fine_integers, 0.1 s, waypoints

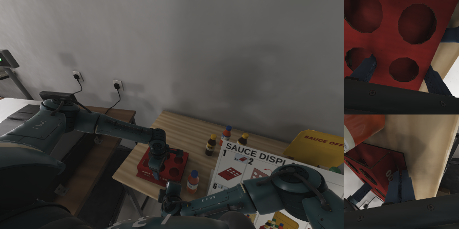R 332 143 19, 59 37 -71, -76 -5 -65, 3. L 389 207 30, 0 -1 -100, -100 -5 0, 78. Base. Camera 107 33 626, 71 30 -64, 39 -92 0
33211,14330,1866,-18403,15193,-3052,268,38901,20680,3020,22689,-21636,159,7771,0,0,0

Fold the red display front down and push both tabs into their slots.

33534,14417,1592,-18388,15174,-3012,670,38666,20467,2835,22501,-21824,258,6843,-62,19,-1
